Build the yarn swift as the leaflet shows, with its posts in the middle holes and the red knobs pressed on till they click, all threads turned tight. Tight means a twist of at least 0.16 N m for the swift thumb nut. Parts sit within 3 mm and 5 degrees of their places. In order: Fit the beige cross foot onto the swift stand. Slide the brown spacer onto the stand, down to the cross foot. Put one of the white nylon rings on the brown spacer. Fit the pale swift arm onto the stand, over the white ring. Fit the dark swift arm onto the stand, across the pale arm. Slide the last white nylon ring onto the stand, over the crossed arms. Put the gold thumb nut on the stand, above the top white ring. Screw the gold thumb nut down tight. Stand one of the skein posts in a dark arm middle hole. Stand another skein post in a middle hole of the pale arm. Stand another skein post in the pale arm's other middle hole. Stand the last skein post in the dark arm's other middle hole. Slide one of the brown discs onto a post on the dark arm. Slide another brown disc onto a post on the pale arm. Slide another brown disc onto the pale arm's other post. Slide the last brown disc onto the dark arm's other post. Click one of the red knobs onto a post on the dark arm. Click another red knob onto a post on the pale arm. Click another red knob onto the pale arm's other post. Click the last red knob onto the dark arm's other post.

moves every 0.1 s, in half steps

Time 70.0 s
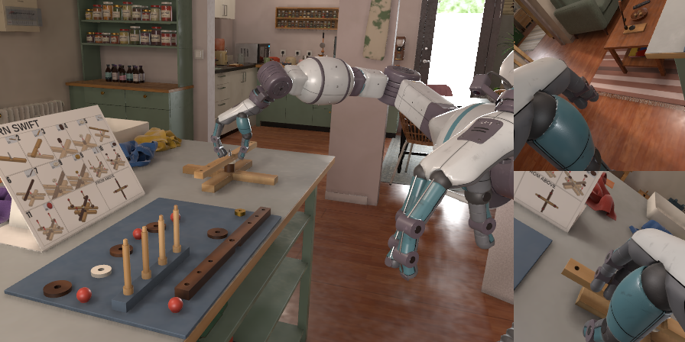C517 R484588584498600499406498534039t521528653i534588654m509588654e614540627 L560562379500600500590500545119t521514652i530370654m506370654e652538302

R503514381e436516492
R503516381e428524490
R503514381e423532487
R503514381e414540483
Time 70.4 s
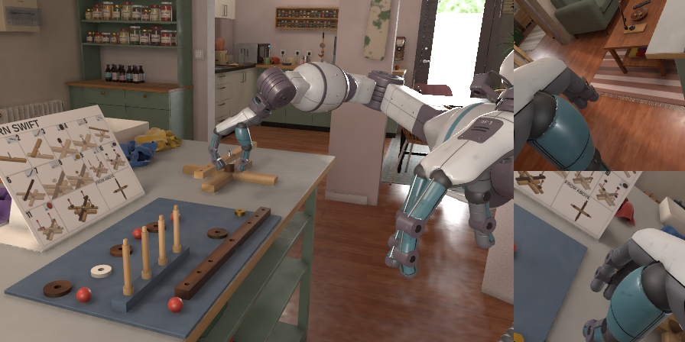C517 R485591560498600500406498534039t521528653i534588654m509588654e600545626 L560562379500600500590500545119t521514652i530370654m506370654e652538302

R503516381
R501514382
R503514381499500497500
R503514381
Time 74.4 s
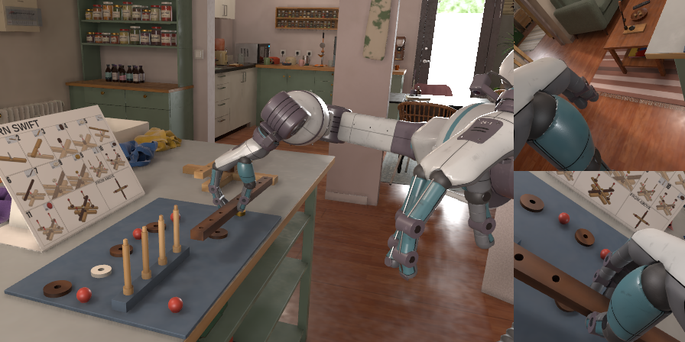C517 R489601517501600500406501534023t522538653i534581654m510582654e560568609 L560562379500600500590500545119t521514652i530370654m506370654e653538302

R498482617
R493484617
R491484616e603442545
R487482616
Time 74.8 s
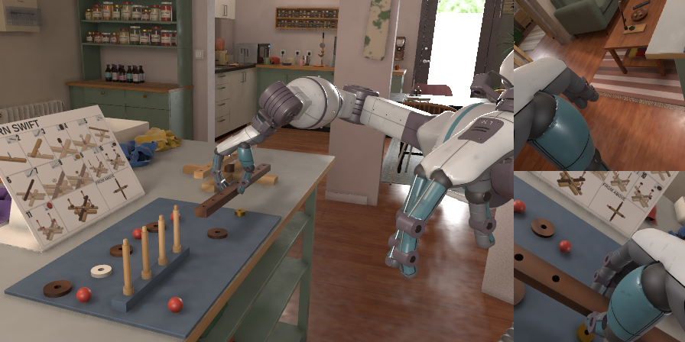C517 R488598541501600500406501534023t522538653i534581654m510582654e583555621 L560562379500600500590500545119t521514652i530370654m506370654e653538302

R485482615
R483484614
R483484614499502502500e573470517
R483484611501506503500
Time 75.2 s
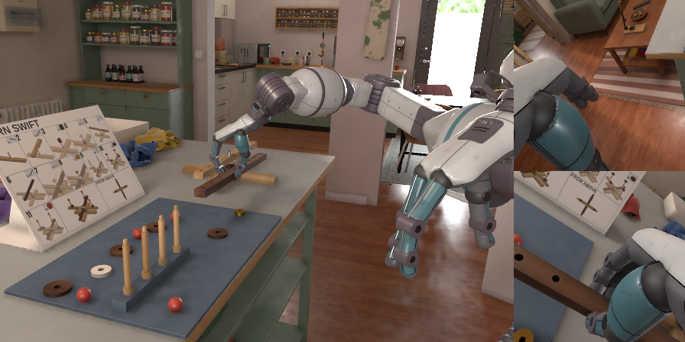C517 R485594564500600499406501535023t522538653i534581654m510582654e600546626 L560562379500600500590500545119t521514652i530370654m506370654e653538302

R482484604502512501500
R483488586502524501500
R486490568502534501500
R488492555503538499500
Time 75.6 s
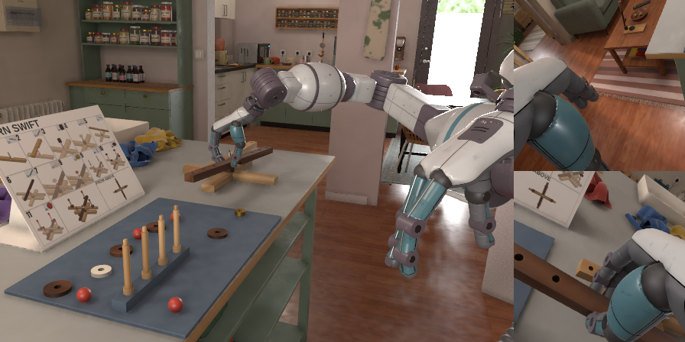C517 R482592581500600499414500551023t522538653i534581654m510582654e605543626 L560562379500600500590500545119t521514652i530370654m506370654e653538302

R488490551503540499500e477510496
R489490549503540499500
R489492549503540499500
R489492549503540499500
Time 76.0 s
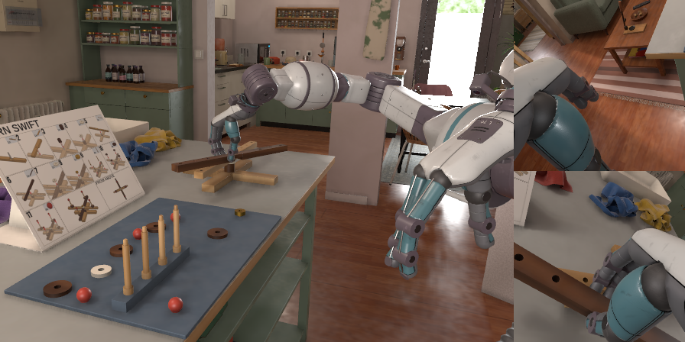C517 R480591591501600500431501573023t522538653i534581654m510582654e601545626 L560562379500600500590500545119t521514652i530370654m506370654e653538302

R489492549503540499500
R489492549503540499500
R488492548503540499500
R489494549503540499500
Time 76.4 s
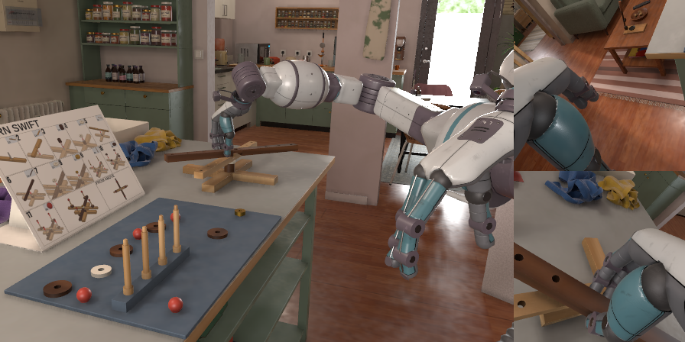C517 R477589602501600500454501589023t522538653i534581654m510582654e596546624 L560562379500600500590500545119t521514652i530370654m506370654e653538302

R489492549504540497500
R490492547504540497500
R488492548501540498500
R488494548501540498500
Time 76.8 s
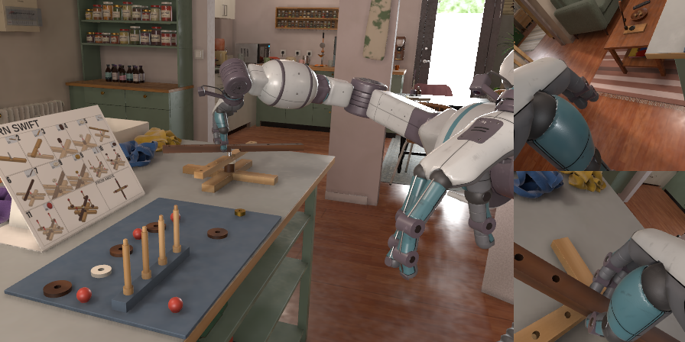C517 R475588612502600499481501598023t522538653i534581654m510582654e589549623 L560562379500600500590500545119t521514652i530370654m506370654e653538302

R489492549501540498500
R489492549504540497500
R490492547504538497500
R492496536503530499500t505535486e466514486
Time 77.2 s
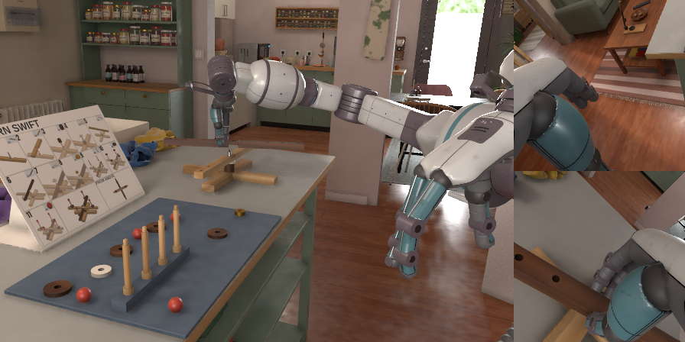C517 R473586622503600499508501600023t522538653i534581654m510582654e581554620 L560562379500600500590501545119t521514652i530370654m506370654e653538302

R495498527501522498500e481492489
R497500519501516498500e489478492
R497498519501516498500e487478491
R496498520503516499500e487480491
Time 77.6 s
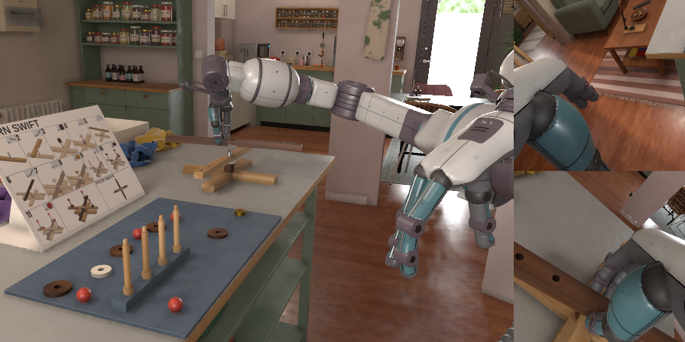C517 R472586627503600499520501598023t522538653i534581654m510582654e577551618 L560562379500600500590500545119t521514652i530370654m506370654e653538302

R494502528503516499500e489486492
R492506539500520500500e487490491
R491508545500522500500e483492489
R493516537500516500500e487488491
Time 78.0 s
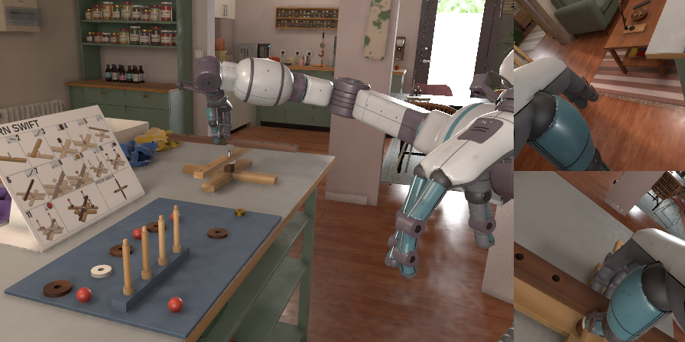C517 R471588634503600499533500594023t522538653i534581654m510582654e574549616 L560562379500600500590500545119t521514652i530370654m506370654e653538302

R495524527e494480494
R500520513500502500500e501482498
Re500492500
R502500501
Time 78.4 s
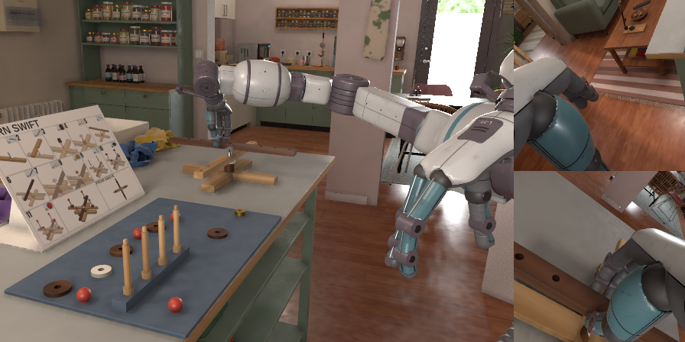C517 R470591637503600498535501594023t522538653i534581654m510582654e574546615 L560562379500600500590500545119t521514652i530370654m506370654e653538302

hold
hold
R498502499503500499500e499492497
R496506495505500498500e500490496
